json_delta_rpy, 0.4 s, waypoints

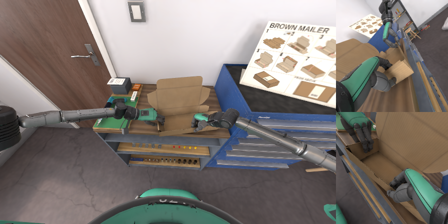R 449 -122 818, -11 18 -98, 90 43 -2, 0, tips 15 38 124, 21 51 125, 4 49 123, -12 45 120, -28 49 109. L 470 86 815, 15 -33 -93, -18 92 -35, 18, tips 15 -41 122, 23 -74 125, 6 -74 125, -10 -44 56, -22 -42 50. Base. Head 3 45. Camera 108 5 1350, 65 4 -76, 5 -100 0

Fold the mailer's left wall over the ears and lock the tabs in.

{"right": {"position": {"x": 0.2, "y": -0.8, "z": -7.6}, "rotation": {"roll": -0.3, "pitch": 0.6, "yaw": 0.1}, "thumb": {"thumb_x": -2.1, "thumb_y": 23.0, "thumb_z": -9.5}, "index": {"index_x": -1.8, "index_y": -19.5, "index_z": -9.5}, "middle": {"middle_x": 1.0, "middle_y": -0.7, "middle_z": 0.1}, "ring": {"ring_x": -0.8, "ring_y": -0.1, "ring_z": -0.3}, "little": {"little_x": 0.1, "little_y": 0.4, "little_z": 0.0}}, "left": {"position": {"x": -0.5, "y": 1.6, "z": -16.0}, "rotation": {"roll": 11.1, "pitch": 3.9, "yaw": 1.4}, "grip": 0.03, "thumb": {"thumb_x": 2.0, "thumb_y": -17.5, "thumb_z": -7.7}, "index": {"index_x": -0.9, "index_y": 11.0, "index_z": -2.4}, "middle": {"middle_x": -0.8, "middle_y": 10.5, "middle_z": -3.7}, "ring": {"ring_x": 0.0, "ring_y": 0.8, "ring_z": -0.5}, "little": {"little_x": 0.3, "little_y": -0.1, "little_z": 0.0}}}
